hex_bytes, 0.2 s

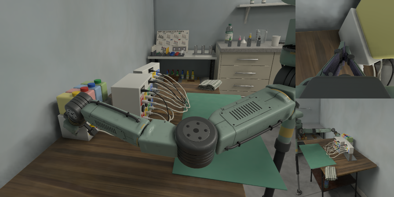R -318 414 712, -41 69 60, 50 -38 78, 0. Base. Camera 1229, -1 37 93, 100 4 0

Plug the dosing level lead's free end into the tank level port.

80084E8237FC7F47FAFFF800800800
